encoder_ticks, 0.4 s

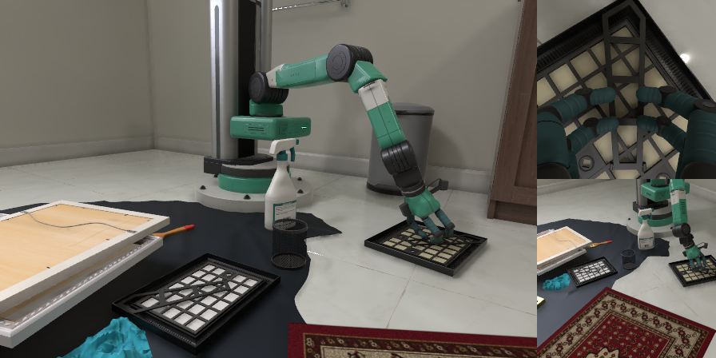R joints 21 76 73 63 29 -31, 693 -130 26, 39 31 -86, 69 -72 5, 20, tips 18 -18 131, 18 18 130, -18 18 131, -18 -17 130. Torso joints 138. Camera 772 -1086 367, -53 82 -22, 84 55 2
2290,2917,2876,2759,2382,1693,20,18,-18,131,18,18,130,-18,18,131,-18,-17,130,138

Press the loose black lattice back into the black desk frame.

2292,2917,2880,2773,2382,1677,20,18,-18,131,18,18,130,-18,19,130,-18,-20,134,138
